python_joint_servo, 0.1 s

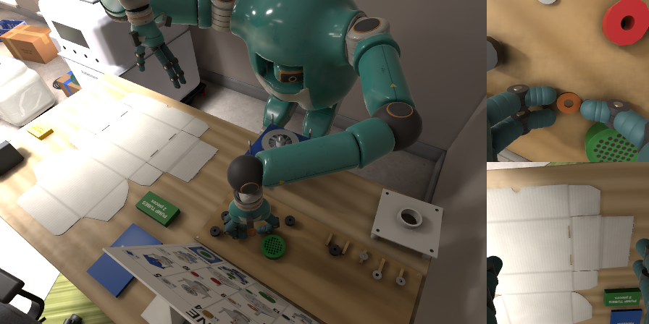R joints 116 77 -43 114 112 -115 -19, 438 -220 957, 0 0 -100, 0 100 0, 126, tips 0 -75 146, 12 74 147, -12 74 147. L joints 114 58 -77 78 92 -86 -9, 622 189 743, 0 0 -100, -57 82 0, 21, tips 0 20 130, 12 -18 131, -12 -18 131. Torso joints 293. Base. Camera 882 392 1406, -51 -40 -77, -55 83 -7
right.servo_j([2.024, 1.347, -0.757, 1.989, 1.960, -2.004, -0.330])
right.gripper.move(0.126)
right.move_thumb(0.000, -0.075, 0.146)
right.move_index(0.012, 0.074, 0.147)
right.move_middle(-0.012, 0.074, 0.147)
left.servo_j([1.985, 1.009, -1.345, 1.363, 1.607, -1.494, -0.161])
left.gripper.move(0.021)
left.move_thumb(0.000, 0.020, 0.130)
left.move_index(0.012, -0.018, 0.131)
left.move_middle(-0.012, -0.018, 0.131)
torso.move(0.293)
base.move(0.000, 0.000, 0.000)

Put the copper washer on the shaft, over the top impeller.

left.servo_j([1.983, 1.009, -1.345, 1.367, 1.607, -1.493, -0.158])
left.gripper.move(0.014)
left.move_thumb(0.000, 0.018, 0.130)
left.move_index(0.012, -0.013, 0.131)
left.move_middle(-0.012, -0.013, 0.131)
